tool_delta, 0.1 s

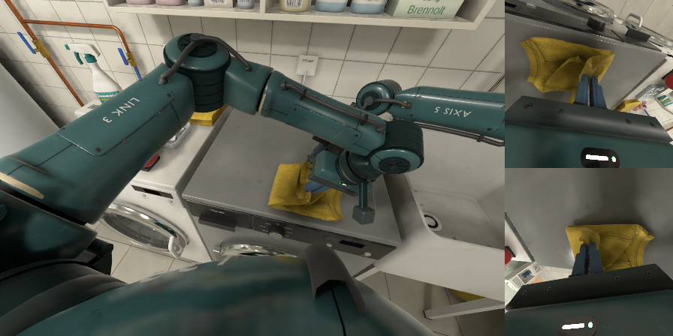R 173 370 377, -33 93 15, 91 36 -21, 4. L 142 368 273, -30 90 32, -92 -36 14, 5. Base. Head 18 47. Camera 467, 0 74 68, 100 0 0

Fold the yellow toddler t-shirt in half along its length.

R498517507504500499496 L504483505497500500495 B500500500
